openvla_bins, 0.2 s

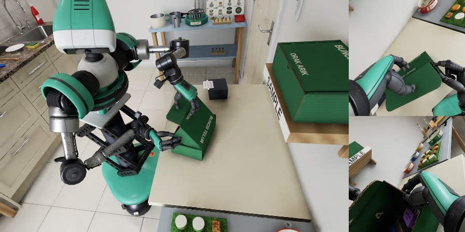R 18 98 862, 99 -10 -2, 5 69 -72, 1, tips 13 38 124, 23 53 126, 6 53 122, -10 43 55, -22 42 50. L 46 -30 852, -6 66 75, -91 -34 23, 50, tips 17 -14 124, 24 -79 125, 6 -80 125, -10 -40 66, -21 -39 60. Base. Camera 784, -11 -72 -69

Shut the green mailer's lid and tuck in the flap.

128 128 128 128 128 128 0 129 125 129 128 128 128 128 129 129 128 128 128 128 128 128 133 139 137 127 129 127 136 128 128 128 128 128 128 128 128 128 128 128 128 128 128 128 128 128 128
